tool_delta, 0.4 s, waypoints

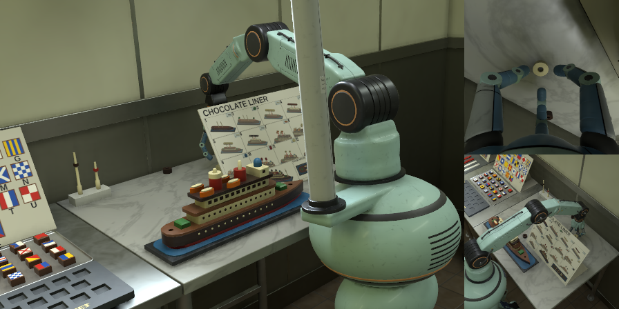R -78 562 1784, 0 100 0, -58 0 -82, 46, tips 0 -31 147, 27 15 147, -27 15 147. Base. Camera 1430, -2 30 95, 100 6 0

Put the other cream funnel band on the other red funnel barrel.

R501497535500500502499t500500500i500500500m500500500 B500500500
